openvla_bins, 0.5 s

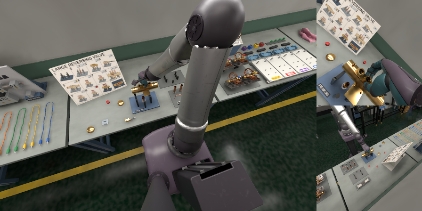R -93 -139 778, -1 46 89, -54 -75 38, 16, tips 16 31 124, 23 63 125, 6 62 124, -10 43 56, -22 42 51. Base. Camera 823, 0 -46 -89

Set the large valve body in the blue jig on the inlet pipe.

118 144 138 128 127 128 2 128 128 128 128 128 128 128 128 128 128 128 128 128 128 128 128 128 128
